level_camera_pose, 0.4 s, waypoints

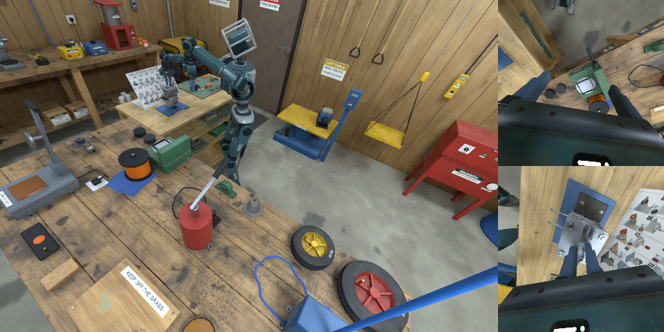R -585 797 1732, 0 100 0, -100 0 0, 16. L -266 536 1186, 0 100 0, 26 0 -97, 110. Base. Camera 1887, 8 69 72, 99 -12 0
R354699683500600500400500500016 L433634546500600500526500403110 B500500500

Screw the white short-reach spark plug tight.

R354699683500600500443500418016
